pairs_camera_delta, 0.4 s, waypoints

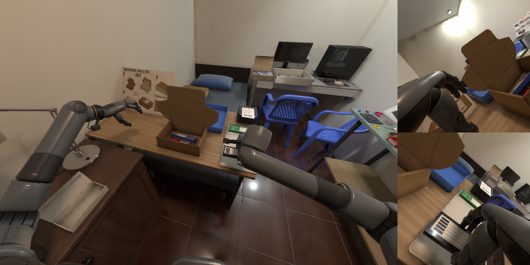R 189 92 616, -1 75 67, 27 -64 72, 51, tips 17 12 124, 27 79 125, 6 80 124, -16 81 121. L -325 -76 665, 34 36 87, -56 82 -12, 66, tips 17 -6 124, 27 -88 125, 6 -88 124, -16 -88 121. Base. Head 5 42. Camera 554, 0 -74 -67

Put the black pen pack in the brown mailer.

R: position x=-92 y=-72 z=+22 rotation rx=+0.0 ry=+1.0 rz=+0.5 grip=-15 thumb thumb_x=+1 thumb_y=+13 thumb_z=-1 index index_x=-1 index_y=-8 index_z=-1 middle middle_x=+0 middle_y=-4 middle_z=-1 ring ring_x=+0 ring_y=-1 ring_z=+0 | L: position x=+9 y=-18 z=-5 rotation rx=+2.5 ry=+2.6 rz=-1.5 grip=+1 thumb thumb_x=+0 thumb_y=+1 thumb_z=+0 index index_x=+0 index_y=+0 index_z=+0 middle middle_x=+0 middle_y=+1 middle_z=+0 ring ring_x=+0 ring_y=+0 ring_z=+0 | base forward=+0 left=+0 turn_left=+0.0
